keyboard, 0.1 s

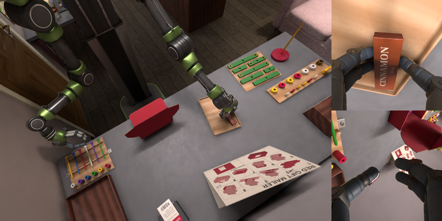R -557 842 220, 89 46 -4, 38 -68 63, 24, tips 0 -21 145, 12 20 146, -12 20 147. L 284 1010 404, 8 99 -15, 85 0 52, 35, tips 0 26 146, 12 -26 147, -12 -26 147. Base. Camera 1813, -10 91 41, 99 11 0

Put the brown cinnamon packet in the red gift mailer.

L> x16 thumb 0 -3 -1 index 0 2 -1 middle 0 3 -1
